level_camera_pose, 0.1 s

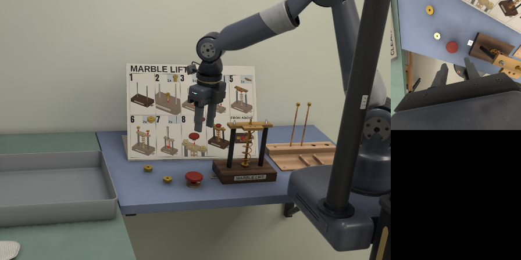R 79 621 1535, 0 100 0, 62 0 78, 42. Base. Camera 805, 3 38 92, 100 -9 0
R520655634500600500562500578042 B500500500

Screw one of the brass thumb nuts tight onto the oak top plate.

R509662633500600500546500589042
